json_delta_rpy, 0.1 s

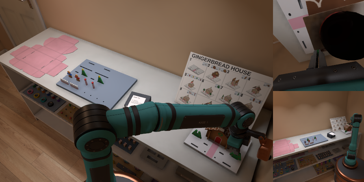R 325 -551 75, -10 -22 -97, 91 -41 0, 5. Camera -227 -277 959, 66 21 -72, 25 -97 -5

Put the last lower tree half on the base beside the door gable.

{"arm": {"position": {"x": 0.1, "y": -0.1, "z": -2.2}, "grip": 0.00}}
